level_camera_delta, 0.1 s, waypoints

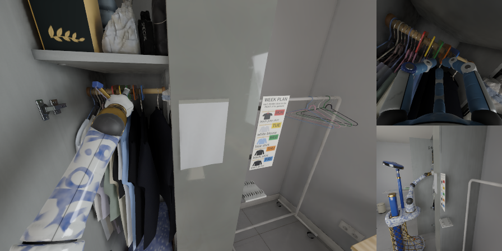R -274 61 547, -26 -20 94, 96 0 27, 14, tips 0 -15 147, 13 8 147, -13 8 146. Base. Head -24 19. Camera 1659, 0 32 95, 100 0 0

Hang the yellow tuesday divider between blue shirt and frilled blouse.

R501500500500501500499t500500500i500500500m501500500 B500500500 E502499
